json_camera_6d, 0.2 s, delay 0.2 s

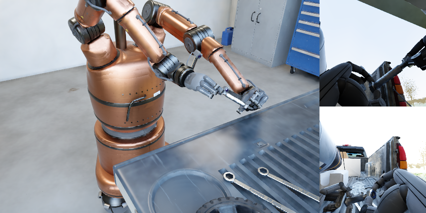R 176 -36 715, 85 53 -7, -11 4 -99, 6, tips 14 25 90, 15 51 91, 6 37 56, -9 34 51. L 231 3 705, -59 51 -63, -37 53 76, 7, tips 15 -25 90, 16 -52 91, 5 -38 52, -8 -36 47. Camera 1326, -1 -85 -52
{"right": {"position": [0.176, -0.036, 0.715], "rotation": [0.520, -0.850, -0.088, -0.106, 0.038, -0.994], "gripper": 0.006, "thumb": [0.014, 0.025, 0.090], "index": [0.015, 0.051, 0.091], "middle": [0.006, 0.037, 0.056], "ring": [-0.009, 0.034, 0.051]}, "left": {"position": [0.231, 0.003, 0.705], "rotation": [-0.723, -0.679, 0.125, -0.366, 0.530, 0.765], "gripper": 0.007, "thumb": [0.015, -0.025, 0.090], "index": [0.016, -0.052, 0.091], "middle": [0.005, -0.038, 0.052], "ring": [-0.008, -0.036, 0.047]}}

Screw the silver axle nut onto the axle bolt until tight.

{"right": {"position": [0.175, -0.035, 0.718], "rotation": [0.261, -0.527, -0.809, -0.462, 0.667, -0.584], "gripper": 0.000, "thumb": [0.015, 0.031, 0.087], "index": [0.016, 0.044, 0.088], "middle": [0.006, 0.038, 0.053], "ring": [-0.009, 0.035, 0.048]}, "left": {"position": [0.231, 0.003, 0.705], "rotation": [-0.723, -0.680, 0.124, -0.367, 0.530, 0.765], "gripper": 0.000, "thumb": [0.016, -0.034, 0.086], "index": [0.017, -0.044, 0.086], "middle": [0.005, -0.038, 0.052], "ring": [-0.008, -0.036, 0.047]}}
